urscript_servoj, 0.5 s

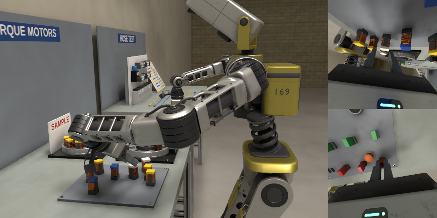R joints 89 86 -105 110 -96 75 24, 351 -417 32, -1 0 -100, 3 -100 0, 9. L joints 63 56 -71 79 -56 94 -103, 402 244 70, -41 -63 -66, 84 -55 0, 35. Torso joints 436. Base. Camera 116 1102 422, 19 -96 -21, -98 -19 -2
servoj([1.5495, 1.4942, -1.8266, 1.9222, -1.6683, 1.3171, 0.4156]) # right
rq_move(235) # right
servoj([1.0996, 0.9859, -1.2409, 1.3842, -0.9812, 1.6478, -1.7991]) # left
rq_move(173) # left
set_torso([0.436])
set_base([0.000, 0.000, 0.0000])

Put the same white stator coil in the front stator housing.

servoj([1.5494, 1.4952, -1.8270, 1.9225, -1.6683, 1.3162, 0.4150]) # right
rq_move(255) # right
servoj([1.2022, 0.9121, -1.2796, 1.4432, -1.1793, 1.7772, -1.9137]) # left
rq_move(180) # left
set_base([0.000, 0.000, 0.0001])
